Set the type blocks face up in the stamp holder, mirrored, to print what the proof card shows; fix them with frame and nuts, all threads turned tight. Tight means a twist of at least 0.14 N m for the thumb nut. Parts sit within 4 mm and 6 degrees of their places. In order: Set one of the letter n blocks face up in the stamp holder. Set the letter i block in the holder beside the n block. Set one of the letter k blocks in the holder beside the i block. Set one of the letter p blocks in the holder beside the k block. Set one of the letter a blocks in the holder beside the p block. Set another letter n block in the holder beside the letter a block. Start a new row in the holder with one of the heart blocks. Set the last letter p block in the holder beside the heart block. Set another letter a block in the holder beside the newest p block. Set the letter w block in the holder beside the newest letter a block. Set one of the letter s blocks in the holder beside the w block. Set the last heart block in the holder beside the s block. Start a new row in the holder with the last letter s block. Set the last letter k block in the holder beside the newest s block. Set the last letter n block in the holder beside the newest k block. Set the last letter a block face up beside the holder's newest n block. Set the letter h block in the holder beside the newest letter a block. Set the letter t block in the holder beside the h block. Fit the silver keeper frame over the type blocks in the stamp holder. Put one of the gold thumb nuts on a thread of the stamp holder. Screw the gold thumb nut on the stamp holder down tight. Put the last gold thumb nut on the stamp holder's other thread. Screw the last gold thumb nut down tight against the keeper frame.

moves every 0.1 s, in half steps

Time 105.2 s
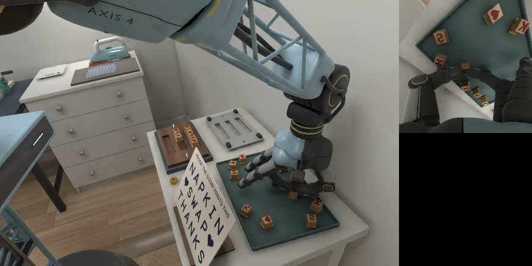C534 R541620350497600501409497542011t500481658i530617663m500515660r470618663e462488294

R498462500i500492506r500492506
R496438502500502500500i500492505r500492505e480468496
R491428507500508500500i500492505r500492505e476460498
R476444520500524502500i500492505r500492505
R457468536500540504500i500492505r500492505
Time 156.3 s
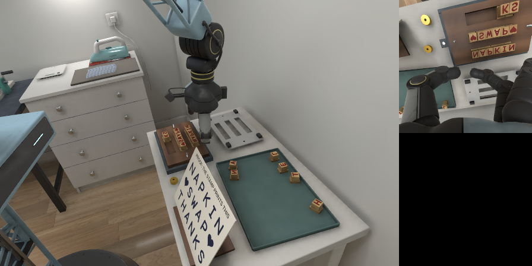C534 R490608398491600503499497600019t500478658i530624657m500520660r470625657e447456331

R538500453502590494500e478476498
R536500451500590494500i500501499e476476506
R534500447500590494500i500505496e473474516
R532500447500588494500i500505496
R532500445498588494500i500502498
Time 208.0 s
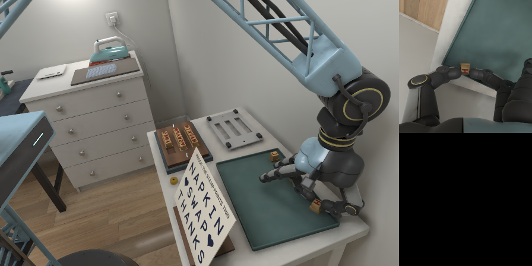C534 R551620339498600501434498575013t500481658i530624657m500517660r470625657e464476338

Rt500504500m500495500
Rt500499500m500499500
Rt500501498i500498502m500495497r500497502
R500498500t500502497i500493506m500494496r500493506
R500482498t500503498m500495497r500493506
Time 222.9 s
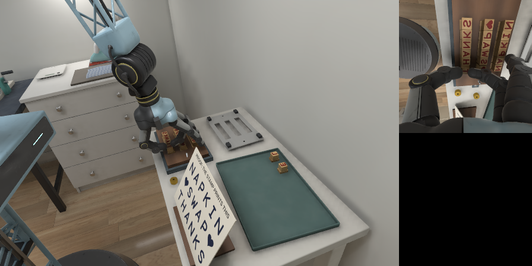C534 R462614397511599510595486528010t500482659i530595677m500515661r470595676e411439381

R502506502487500513500
R504508502487500511500
R502508500491500507500
R502506500
hold
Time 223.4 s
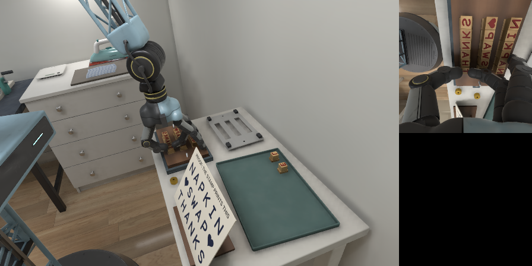C534 R463616397503600502596496529010t500482659i530598675m500515661r470595676e409443392

hold
R500500500
hold
hold
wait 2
Rt500503498i500499500m500495497
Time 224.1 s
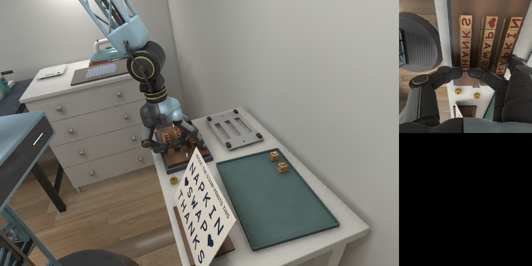C534 R463616397503600502596496529010t500482658i530597675m500515661r470595676e408443392

R500502500t500500501i500500501m500499500
Rt500499500i500501500m500501500
Ri500499500
Rt500498500m500502500
Rt500498500i500499500m500502500
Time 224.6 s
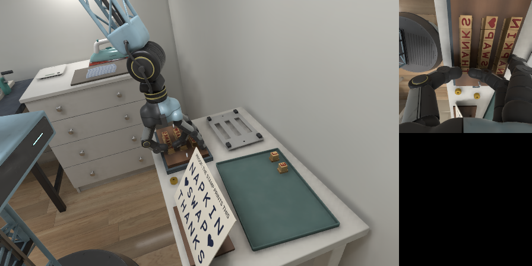C534 R463616397504600502596496529012t500481659i530598675m500516661r470595676e409443392

Rt500496500m500505500
Rt500497500m500506501
hold
Ri500499501m500505501
hold
hold
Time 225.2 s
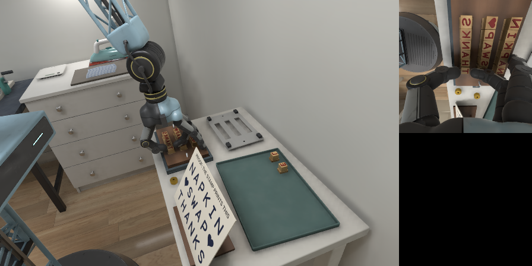C534 R463616397504600502596496529020t500477658i530598675m500521660r470595676e408443392

R500500500
R500498500
R500490500
R500474498
R504462502t500499500i500513492r500514493
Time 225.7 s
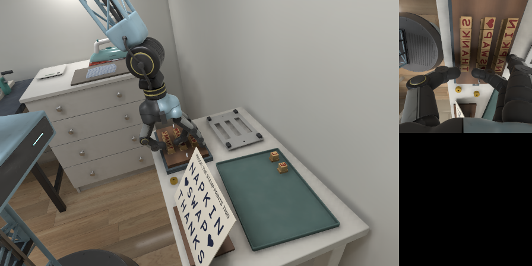C534 R463612397503600502596496529023t500477659i530598676m500523661r470595676e407442391

R510456505i500520487m500499499r500517491
R530466520498498502500i500520487r500520488
R555482538i500514490r500516489
R581496556t500499500i500509493r500512491
R598502568498498500500r500507494e537548555
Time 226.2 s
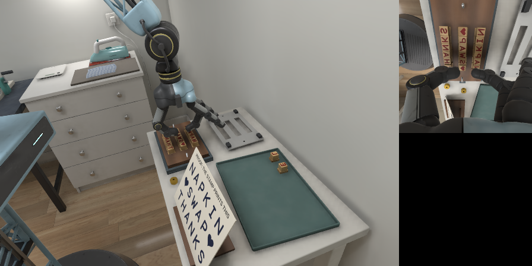C534 R473606404502600501595497530023t500476658i530621660m500522660r470620661e405443394

R608500573498496500500i500504497r500504496e543556557
R611500577e546562552
R608504573500496500500e550564544
R600506568e551564540
R583520555500498500500
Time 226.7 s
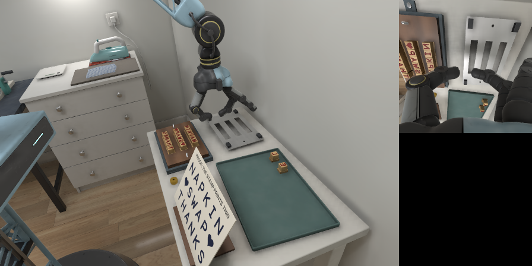C534 R503607425501600499594499533023t500476658i530623658m500522660r470624657e417459408

R557542537i500502498
R532552519
R511544509
R502526500
R498512498
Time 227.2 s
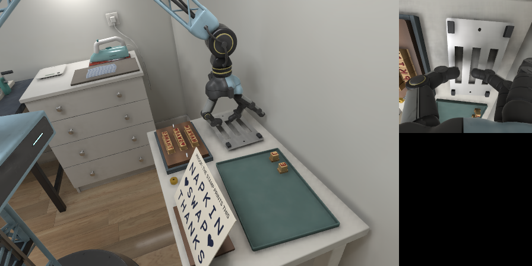C534 R509617428501600499594499533023t500476658i530623659m500522660r470624657e425469412

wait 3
R500500500
hold
hold
R507504493500502500500
R511510489500504500500
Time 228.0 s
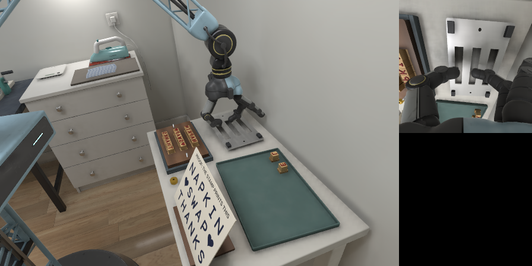C534 R509617428501600499595499533023t500476658i530623659m500522660r470624657e425469412

R511520489
R504524496
R500522500
R500516500
R500510500
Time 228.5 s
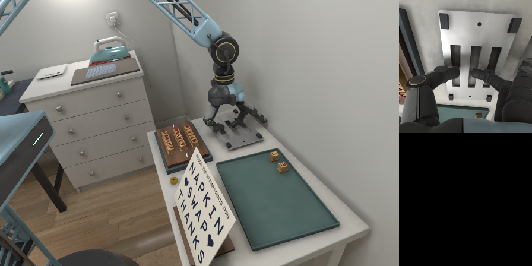C534 R510623427501600499595499531023t500476658i530623659m500522660r470624657e428472413

R500506500t500502500i500502498m500498500
Rt500505500m500495500
hold
Rt500504500m500495500
Rt500499500m500495500
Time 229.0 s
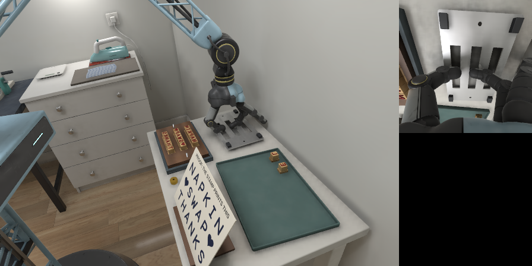C534 R510623427501600499595499531014t500480658i530622660m500517660r470624657e429473413

Rm500495500
Rt500501498m500496498r500500501
Rt500508496i500499500m500489493r500495504
Rt500514493i500496503m500482488r500493506
Rt500515492i500493506m500479486r500492506
